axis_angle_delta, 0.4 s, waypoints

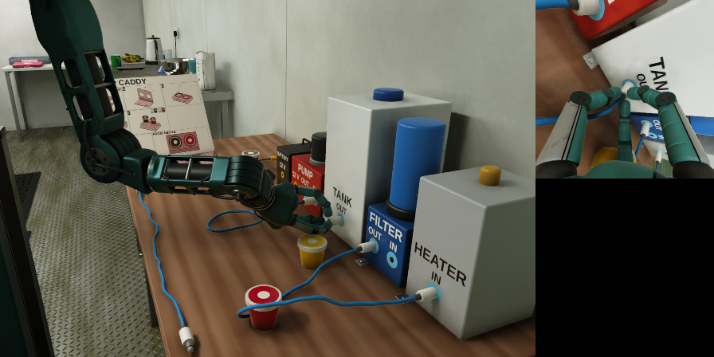R 533 -144 54, 91 -3 -42, 23 -79 56, 13, tips 0 -15 152, 12 7 151, -13 8 152. Base. Camera 121 -869 450, 34 87 -35, 93 -37 0

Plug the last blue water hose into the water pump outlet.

position: -0.2 0.0 0.1; gripper: 2.2; thumb: 0.0 -0.4 0.1; index: 0.4 0.3 0.1; middle: -0.4 0.1 0.0
base: 0.0 0.0 0.0
